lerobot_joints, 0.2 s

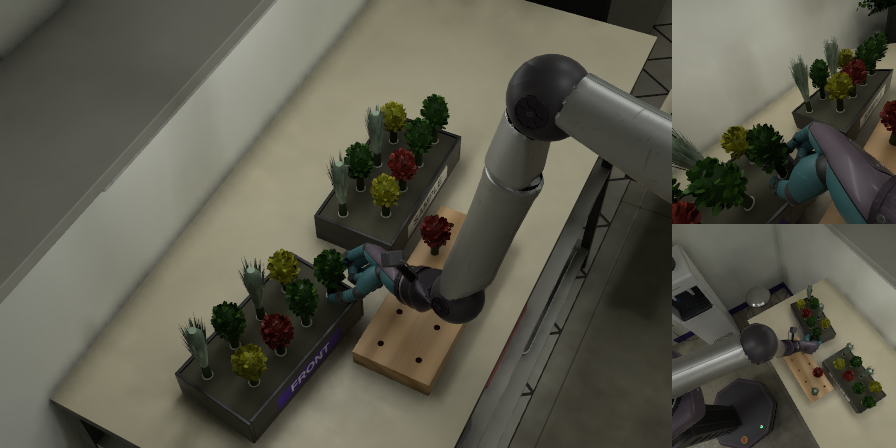R joints 15 86 16 86 12 -55 49, 674 -36 82, 73 37 -58, 43 -90 -3, 19, tips 15 23 124, 15 70 126, 7 44 71, -9 41 63, -21 39 58. Torso joints 891. Base. Camera 282 682 1257, 29 -55 -78, -91 -40 -6
{"j1.pos": 15.1, "j2.pos": 86.3, "j3.pos": 15.5, "j4.pos": 86.1, "j5.pos": 11.7, "j6.pos": -55.3, "j7.pos": 49.2, "grip.pos": 20, "thumb_x.pos": 15.5, "thumb_y.pos": 23.5, "thumb_z.pos": 124.2, "index_x.pos": 15.1, "index_y.pos": 70.4, "index_z.pos": 125.6, "middle_x.pos": 6.7, "middle_y.pos": 44.3, "middle_z.pos": 70.9, "ring_x.pos": -9.5, "ring_y.pos": 40.7, "ring_z.pos": 63.1, "little_x.pos": -21.2, "little_y.pos": 39.2, "little_z.pos": 57.8, "t1.pos": 891.4, "forward.pos": 0.0, "left.pos": 0.0, "turn_left.pos": 0.0}

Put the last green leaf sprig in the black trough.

{"j1.pos": 15.1, "j2.pos": 86.3, "j3.pos": 15.5, "j4.pos": 86.1, "j5.pos": 11.7, "j6.pos": -55.3, "j7.pos": 49.2, "grip.pos": 19, "thumb_x.pos": 15.4, "thumb_y.pos": 24.3, "thumb_z.pos": 124.2, "index_x.pos": 15.3, "index_y.pos": 69.9, "index_z.pos": 125.5, "middle_x.pos": 6.5, "middle_y.pos": 44.2, "middle_z.pos": 74.1, "ring_x.pos": -10.5, "ring_y.pos": 40.7, "ring_z.pos": 65.1, "little_x.pos": -21.2, "little_y.pos": 39.1, "little_z.pos": 59.8, "t1.pos": 891.4, "forward.pos": 0.0, "left.pos": 0.0, "turn_left.pos": 0.0}
